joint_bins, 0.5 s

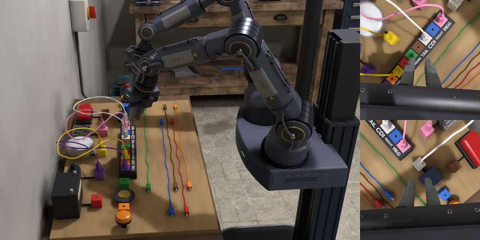R joints -33 32 -39 91 17 47 -67, 554 -172 153, 28 20 -94, 81 -58 12, 18. L joints -18 35 4 87 -21 47 -25, 554 39 154, 28 -20 -94, -81 -57 -12, 18. Torso joints 505. Camera 539 1444 913, -9 -87 -48, -100 10 0

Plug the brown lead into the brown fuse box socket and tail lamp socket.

93 130 100 137 67 153 139 48 124 112 116 142 98 177 102 48 128
